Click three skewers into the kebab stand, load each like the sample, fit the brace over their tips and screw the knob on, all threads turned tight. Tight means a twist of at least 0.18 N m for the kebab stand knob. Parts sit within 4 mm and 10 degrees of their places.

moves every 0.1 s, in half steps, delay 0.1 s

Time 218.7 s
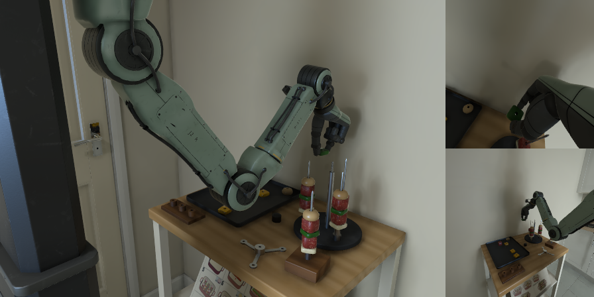C518 R576588511491599512577500564017t520531649i520581650m508554576r486551567e509590449

R554474431500464502500
R543488445500470500500
R528508464500482500500
R513514482500492500500
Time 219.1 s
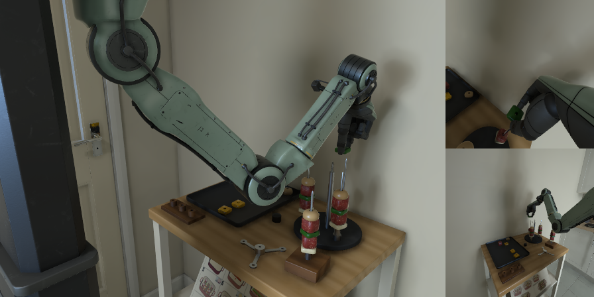C518 R586584498488599509559500581017t520531649i520581650m508554576r486551567e519584442

R503508495
R500502500500500500500t501509498i501491498
Rt501505499i501494499
Rt501504499i501495499m500499502r500499502
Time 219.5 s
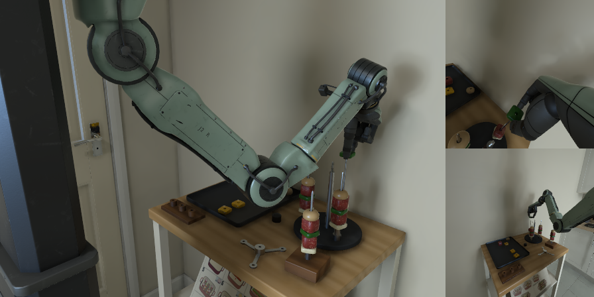C518 R587586497487599509557500582018t520531649i520581650m508554576r486551567e519584442

Rm500499503r500499503
Rm500499503
Ri500496499m500500502r500500502
hold
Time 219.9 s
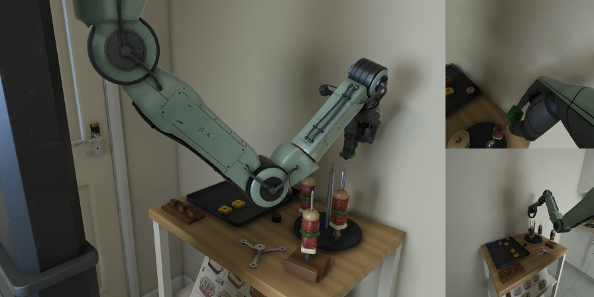C518 R587586497487599509557500582018t520530649i520581650m508553579r486550570e519584442

R498504500
R496512499
R496520499
R499526498501500502500
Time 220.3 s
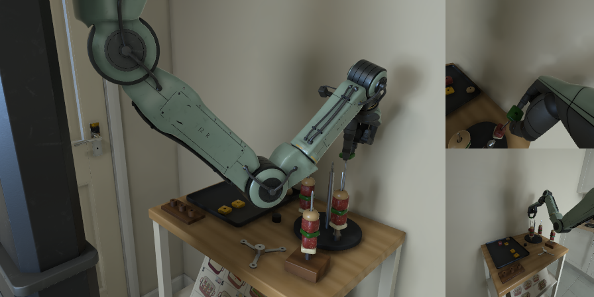C518 R587588496487599509557500582018t520530649i520582650m508553580r486551571e518586441

R500532498
R500540498503500505500
R500544498504500507500
R502546499507500506500
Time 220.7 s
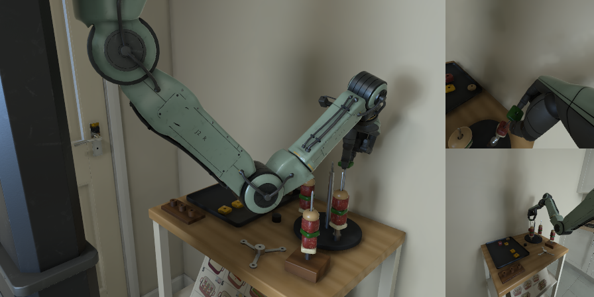C518 R587596496484598510557501582018t520530649i520582650m508553580r486551571e515588439

R502548499507500506500
R500550498504500507500
R502548499503500505500t501506499i501495499m500500501
R500548500503500503500t501505499
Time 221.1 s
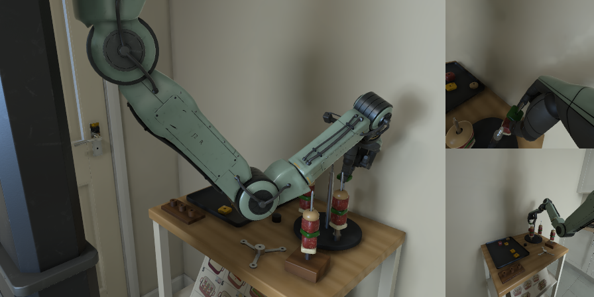C518 R587606496479597514557501582018t520530649i520582650m508553580r486551571e513591437

R500546500503500503500
R500542500t500505499
R500528500
R498514500
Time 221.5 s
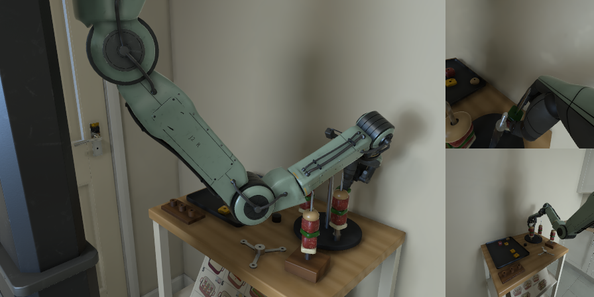C518 R587615496477596516556500583018t520530649i520581650m508553580r486551571e510592436

hold
Rt501507499i500494499m500500499
Rt501505499i500496499
Rt501503500i500498500m499500500
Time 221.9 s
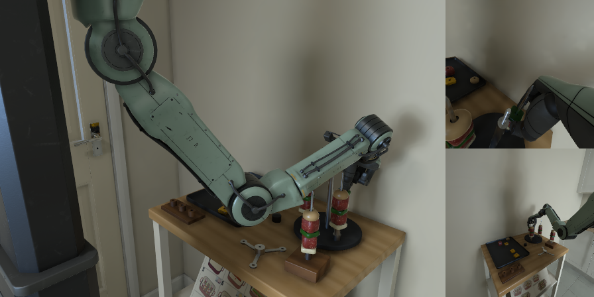C518 R587616496478596516557499582018t519530649i520581650m508553580r486551571e510593436

Rt500499500i501500500m500500501
hold
Rt500499500i500501500
Rt500499500
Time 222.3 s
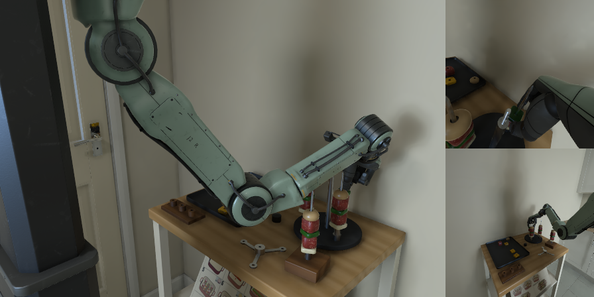C518 R587616496478596516557499582020t519529649i521582650m508553580r486551571e510593436

Rt500498500i499502500
Rt500496500i500504500
Rt500496500i500504500m500500502r500499502
Rm500499505r500498505
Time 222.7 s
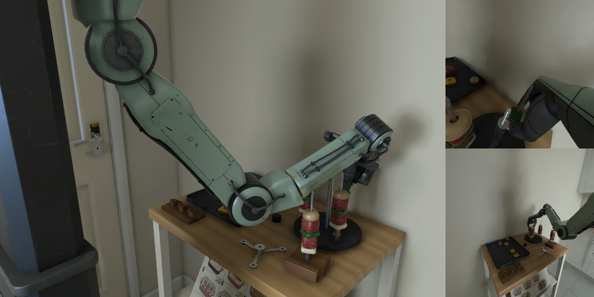C518 R587616496478596516557499582024t519526649i520585650m508553581r486551571e510593436

Ri499502500m500500506r500499506
Rm499500506r500499506
hold
R500502500
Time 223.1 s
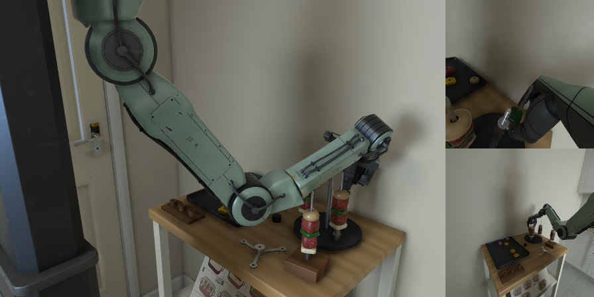C518 R587616496478596516557499582027t519524649i519588650m508552587r486549578e510593436

R500492500m500500501r500500501
R502478500m500500501
R504468501
R500474500
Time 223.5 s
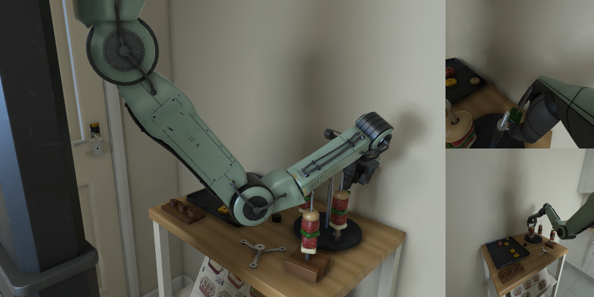C518 R587613496477596516557500582027t519524649i519588650m508552589r486548579e511592436

hold
hold
hold
R500500500
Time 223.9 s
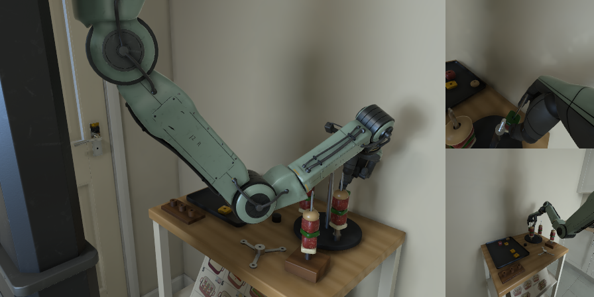C518 R587610496477596516557500582027t519524649i519588650m508552589r486548579e512591436

hold
hold
hold
R513496491
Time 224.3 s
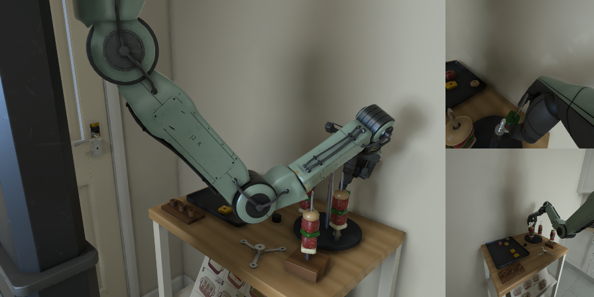C518 R587610496477596516557500582027t519524649i519588650m508552589r486548580e512591436

R530484479500502500500
R528456480498506500500
R508426494499510498500
R485406511497514495500
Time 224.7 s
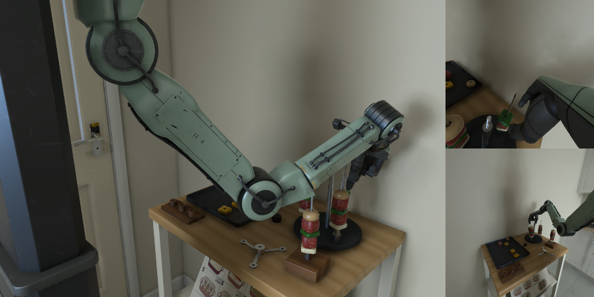C518 R592603493478596516559500580027t519524649i519588650m508552589r486548580e517588436

R467404525495514495500
R452436544497512497500
R442488562496510499500
R436530569498506500500
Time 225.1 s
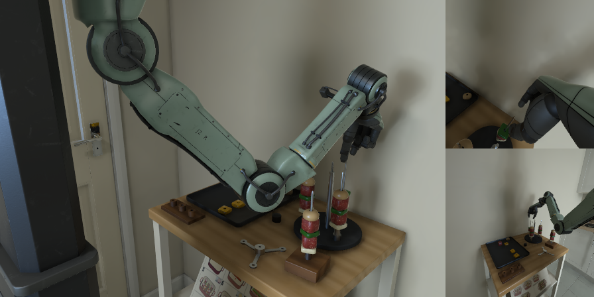C518 R584587500483597516567500574027t519524649i519588650m508552589r486548580e514588443

R434550566502506500500
R435560562501506502500
R438564559501506502500
R440566559502506500500
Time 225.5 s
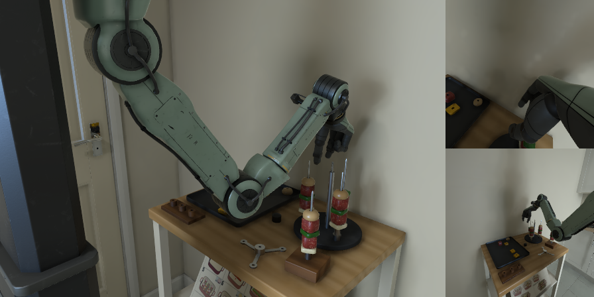C518 R570598514483597516571500570027t519524649i519588650m508552589r486548580e500596446

R440568559500506500500
R442568560499504498500
R444568560497504495500
R450558552497502495500
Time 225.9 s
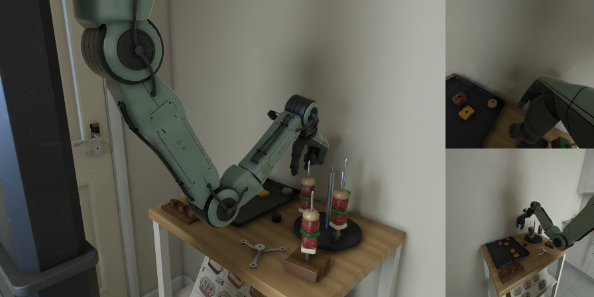C518 R557613528485598516574500568027t519524649i519588650m508552589r486548580e487602448

R462544538497502497500
R478528521499502498500
R494512509
hold
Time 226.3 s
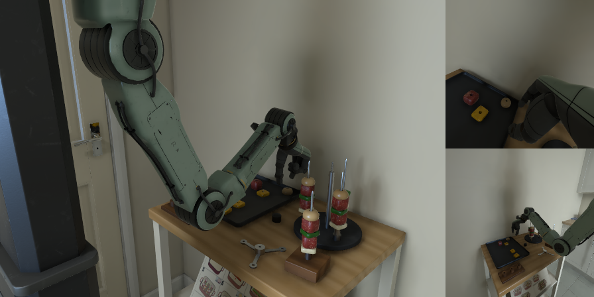C518 R550622535487598514575500566027t519524649i519588650m508552589r486548580e483603448

hold
hold
hold
Re499494498
R500502500e495486495
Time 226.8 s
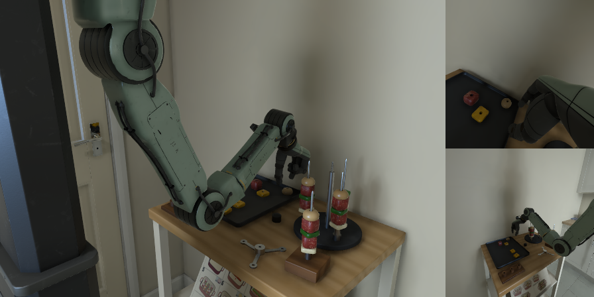C518 R550622535487598514575500566027t519524649i519588650m508552589r486548580e483602448

Re494478492
Re492474492
Re492472492
Re490470491
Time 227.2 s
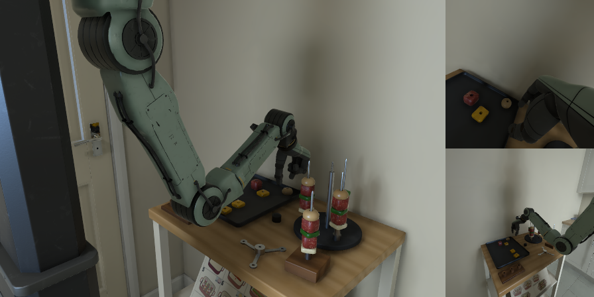C518 R550622535487598514575500567027t519524649i519588650m508552589r486548580e481597446

Re492466492
Re492466492
Re492468492
Re493472494
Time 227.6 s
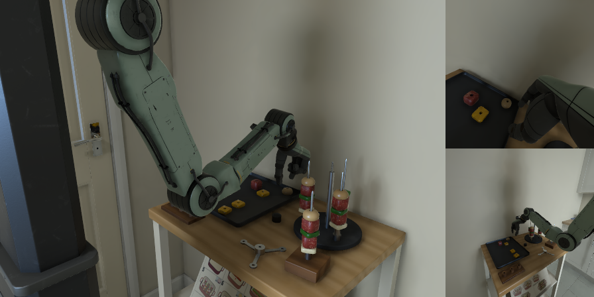C518 R550622535487598514575500567027t519524649i519588650m508552589r486548580e479589445

R498498500e495476495
Re497482497
R500498500
hold
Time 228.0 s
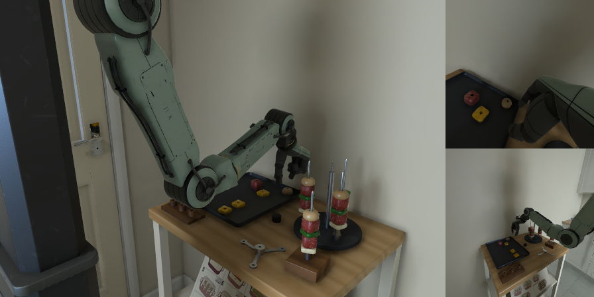C518 R550622535487598514575500567027t519524649i519588650m508552589r486548580e478586444

hold
hold
R487500518501500502500
R474502539505502505500
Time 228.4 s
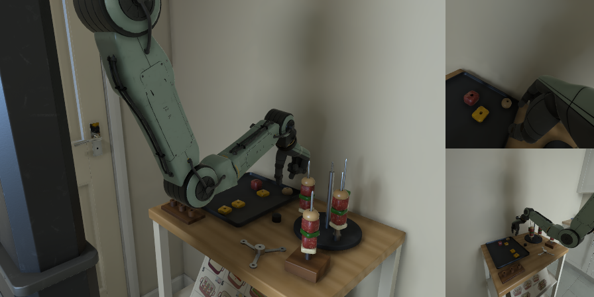C518 R549622537486598515575500567027t519524649i519588650m508552589r486548580e478586444

R461502558507504506500
R451504572509504506500
R448508576509504506500
R447510573509504506500
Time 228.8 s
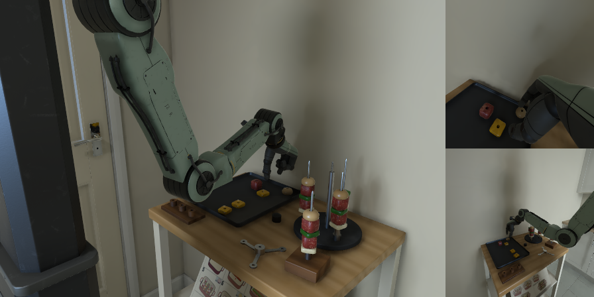C518 R538623552482596521577500564027t519524649i519588650m508552589r486548580e477584450

R450516570509506506500
R458524560509506506500
R475534535
R491536512
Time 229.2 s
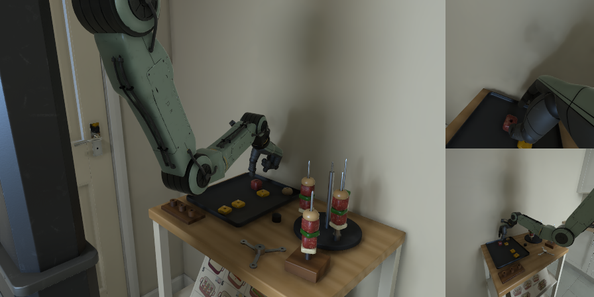C518 R529629565479594526579501562027t519524649i519588650m508552589r486548580e475583454

R500522500502500500500
hold
hold
hold
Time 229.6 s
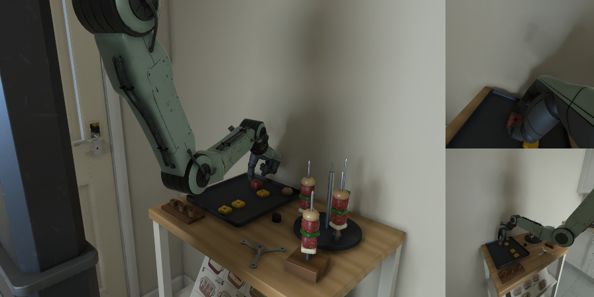C518 R529631565479594527579500562027t519524649i519588650m508552589r486548580e475583454

hold
R502516499500496500500
R502532499500494500500
R500538498
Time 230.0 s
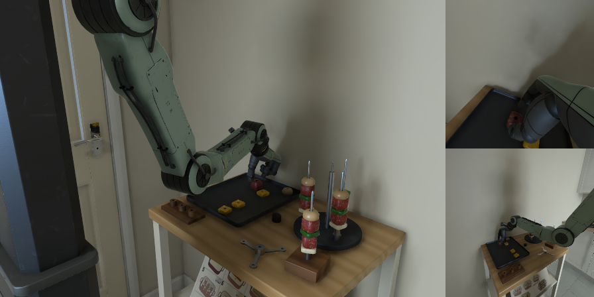C518 R530635564478594526577500564027t519524649i519588650m508552589r486548580e476583454

R500534498
R500520500
R500504500
hold
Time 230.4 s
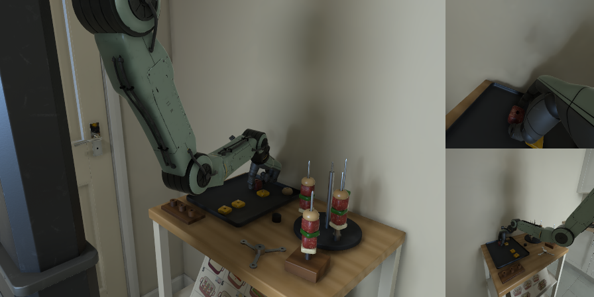C518 R530640564478594526577500564027t519524649i519588650m508552589r486548580e476583454

hold
Rt500502500i500498500
Rt500505500i500495500
Rt500505500
Rt500505500i500495500
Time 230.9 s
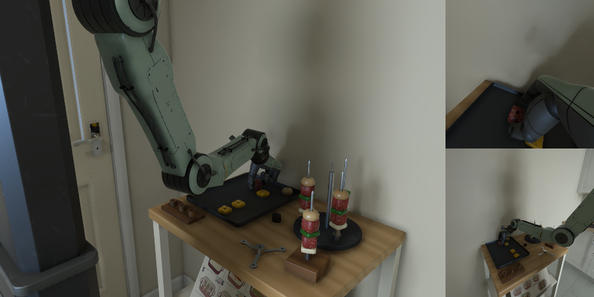C518 R530640564478594526577500564022t519528649i520585650m508552589r486548580e476583454

Rt500504500i500495500
Rt500504500i501495500
Rt500504500i501494500
R500500500500498500500t500502499i500497499
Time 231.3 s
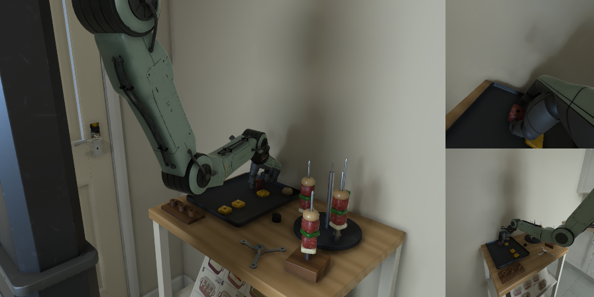C518 R530640564478594526577500564017t519531649i520581651m508552589r486548580e476583454

Rt501506498i501493498m500500498r500500498
Rt501511497i501489497m500500496r500500496
Rt501512497
Rm500500496r500500496
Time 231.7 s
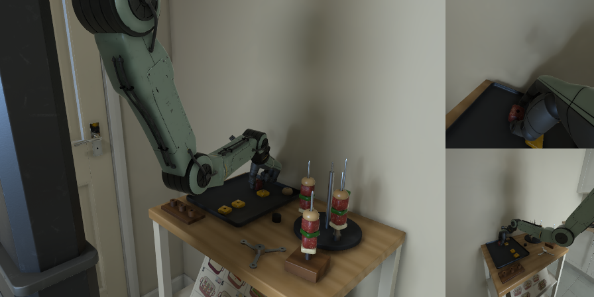C518 R530640564478594526576500564015t520532648i520579650m508552586r486549576e476583454

Rm500500496r500500497
Rm500500496r500500497
Rm500500496r500501497
R500496500
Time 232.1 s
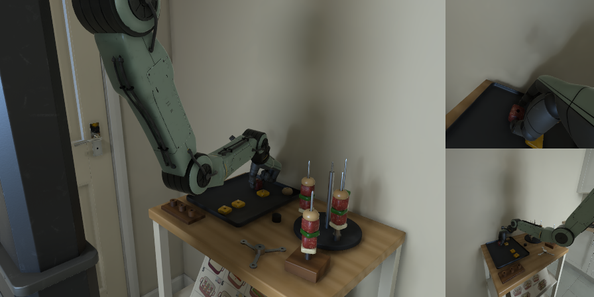C518 R530640564478594526576500564014t520533648i520580650m508553581r486549572e476583454

R500476498t501510498i502489498m500500496r500501497
R506454491
R521440474502498500500m500501497r500501497
R535434457502494500500
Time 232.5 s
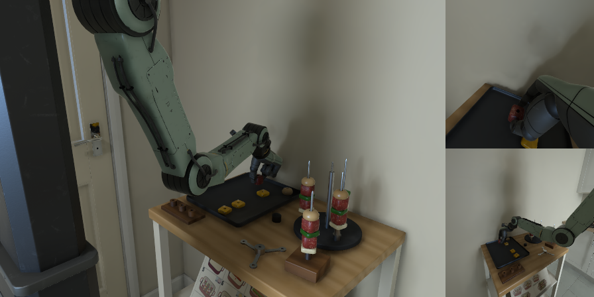C518 R532631562478594527576500565015t520532648i521579650m508553577r486550569e476584452

R547434444500492500500
R553438437500492502500t501511498i501490497m500501499r500501499
R555444435500492502500
R557446436500492502500
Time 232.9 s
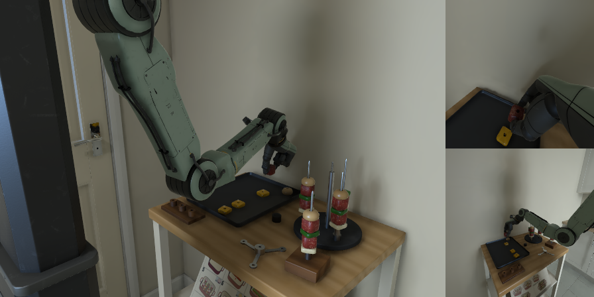C518 R543617548476594526572499569015t520532648i521579650m508554576r486551567e480584448

R556446433500492502500
R558446432498492500500
R560448432498492500500
R559448434498492501500
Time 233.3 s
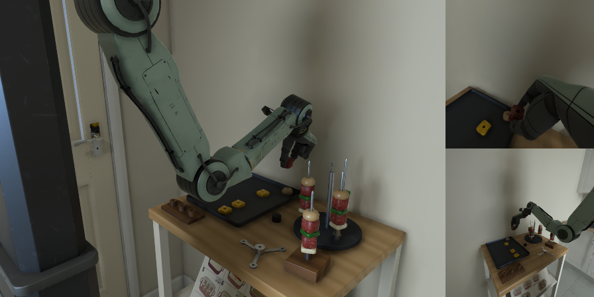C518 R555605534475594524568499573015t520533648i520579650m508554575r486551567e488582445

R558448434498492501500
R558448432500492500500
R560450432500492500500
R560450432498492500500
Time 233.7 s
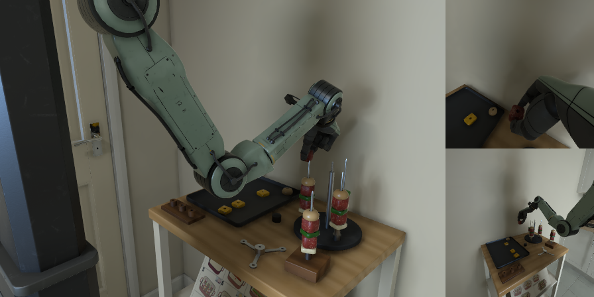C518 R568594519474594523564499577015t520533648i520579650m508554575r486551567e498578443

R558450432498492500500
R558452434498492500500
R559452434500492502500
R557458438500492502500
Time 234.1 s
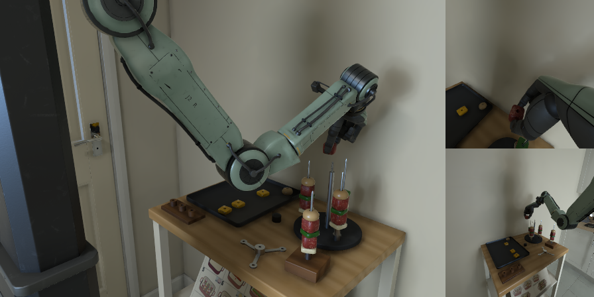C518 R581583504472594521559499581015t520533648i520579650m508554575r486551567e511572439

R540488454
R522514477498498500500
R508516492
hold
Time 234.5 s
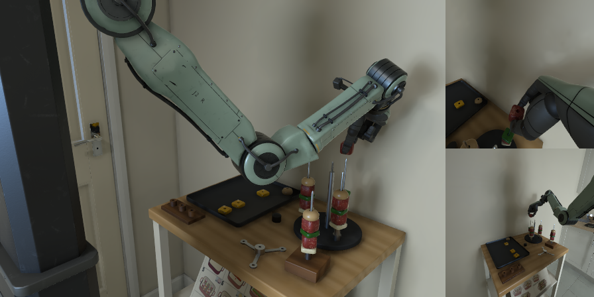C518 R587583497472594519557500582015t520533648i520579650m508554575r486551567e516569437

hold
hold
hold
R500508498
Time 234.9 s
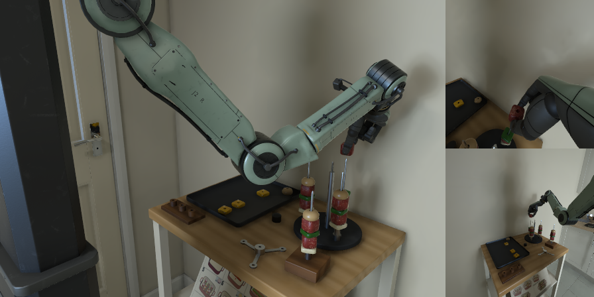C518 R587583497472594519557500582015t520533648i520579650m508554575r486551567e516569437

R501518496
R500526498
R500530500
R500544500
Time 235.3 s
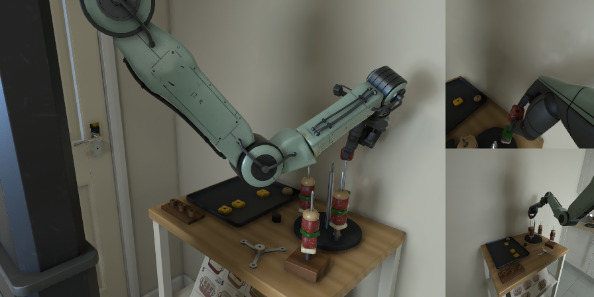C518 R587588496472594519557500582015t520532648i520579650m508554575r486551567e514570436

R500560500
R500574500
R500580500502500499500
R500572500
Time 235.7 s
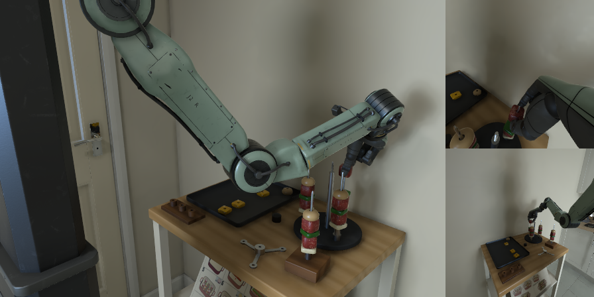C518 R587604496472594520557500582015t520532649i520579650m508554575r486551567e510573435

R500558500
R500532500
hold
hold
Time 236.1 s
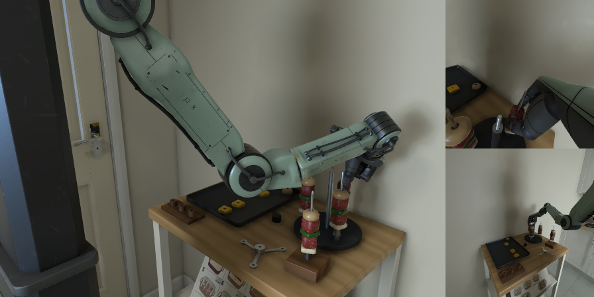C518 R587612496472594520557499582016t520532649i520579650m508554575r486551567e508575434

hold
R500500500t502508498i501493498
Rt500503500i500498500
Rt500499500i500501500
hold
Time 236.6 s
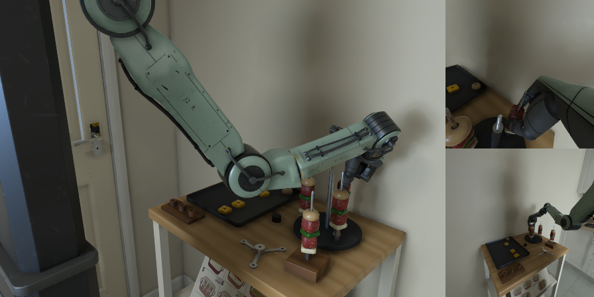C518 R587612496472594520557499582017t520532649i520580650m508554575r486551567e508575434

Rt500499500
Ri500501500
Rt500497500i500503500
Rt499493500i499507500m500499504r500499503
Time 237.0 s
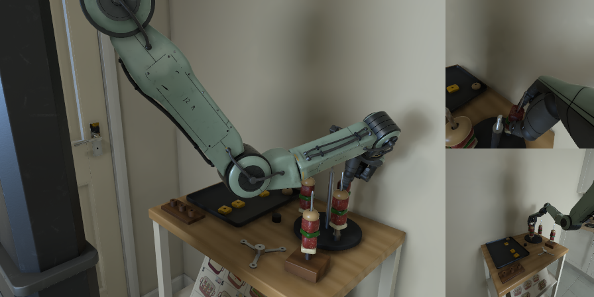C518 R587612496472594520557499582019t520530649i520582650m508554575r486551567e508575434

Rt499492500i499507500m500498508r500499506
Rt500495500m500498509r500499506
Rt500499500m500499509r500499507
Rm500500506r500499506
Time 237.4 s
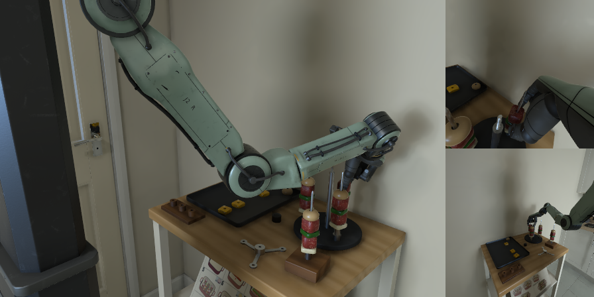C518 R587612496472594520557499582029t519523649i519589650m508552584r486550573e508575434

R502498499m500500503r500498505
R517484488m500501502r500499503
R530466479498502500500
R523438481498512500500
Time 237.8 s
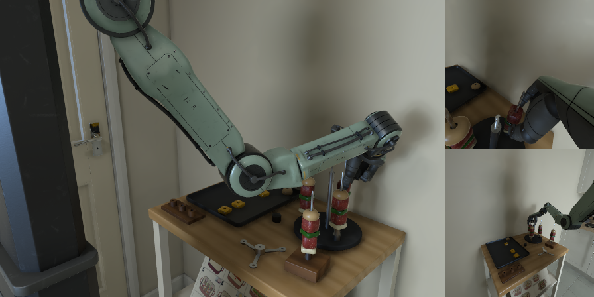C518 R590609495472594520557499582029t519523649i519589650m508552589r486548579e511573434

R508416492497524497500
R489410503497532495500
R474416514497536497500
R468440529495536497500
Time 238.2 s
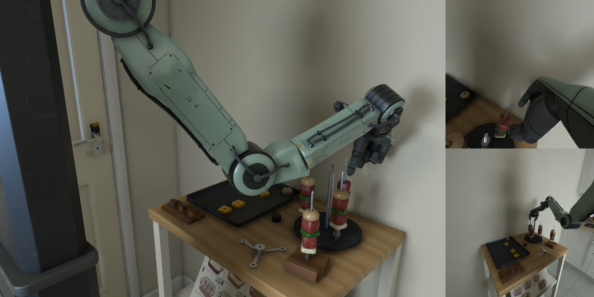C518 R591592493479595523572499569029t519523649i519589650m508553589r486548579e508575435

R465466541495536497500
R458492552494536499500
R455512559494534499500
R451526566495534497500
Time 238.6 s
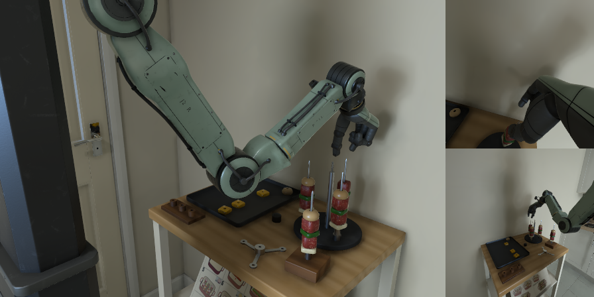C518 R583586503488596524589500546029t519523649i519589650m508553589r486548579e498579441

R450538570494536499500
R449548574494536499500
R448554576494536499500
R451558574496536499500
